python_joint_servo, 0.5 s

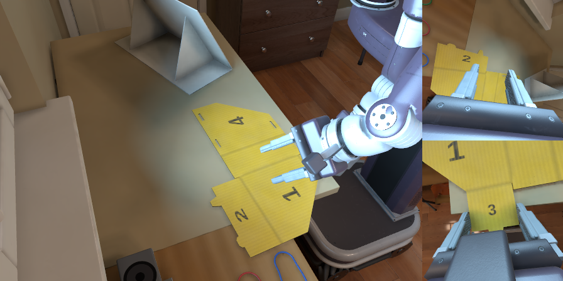R joints -62 42 42 92 63 -33 -5, 336 100 11, 57 3 -82, 6 -100 1, 86. L joints 17 30 24 89 -105 -39 -67, 571 204 211, 49 -48 -72, 5 -82 57, 50. Torso joints 705. Base. Camera 836 564 729, -25 -64 -73, -93 36 0
right.servo_j([-1.086, 0.742, 0.741, 1.605, 1.106, -0.578, -0.092])
right.gripper.move(0.086)
left.servo_j([0.294, 0.523, 0.420, 1.559, -1.836, -0.674, -1.172])
left.gripper.move(0.050)
torso.move(0.705)
base.move(0.000, 0.000, 0.000)

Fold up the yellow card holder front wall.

right.servo_j([-1.016, 0.574, 0.963, 1.584, 0.708, -0.614, 0.306])
right.gripper.move(0.080)
